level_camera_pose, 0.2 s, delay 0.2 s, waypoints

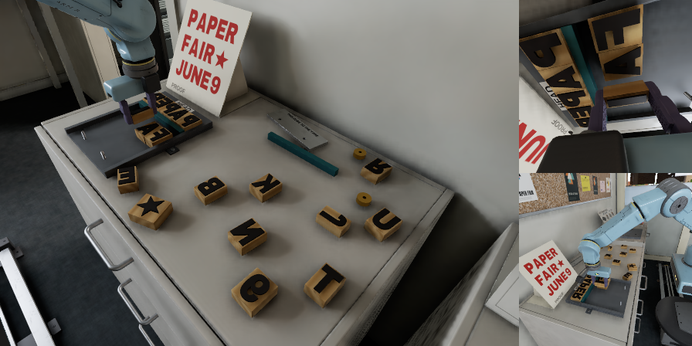R -241 382 633, 1 100 -1, -71 0 -71, 49. Base. Camera 434, 2 67 74, 100 -2 0
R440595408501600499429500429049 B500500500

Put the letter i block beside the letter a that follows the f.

R439596408500600500429500429040
